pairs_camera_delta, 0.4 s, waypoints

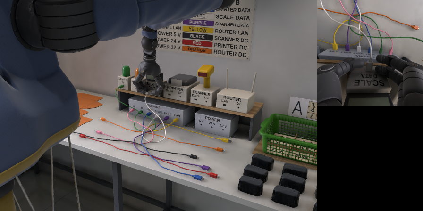R -46 -60 1619, -2 88 48, -89 -24 40, 26, tips 0 -25 159, 15 23 160, -15 24 160. Base. Camera 662, 0 -94 -35

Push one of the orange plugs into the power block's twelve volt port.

position x=-11 y=-15 z=-27 grip=-1 thumb thumb_x=+0 thumb_y=+1 thumb_z=+0 index index_x=+0 index_y=+0 index_z=+0 middle middle_x=+0 middle_y=+0 middle_z=+0 | base forward=+0 left=+0 turn_left=+0.0
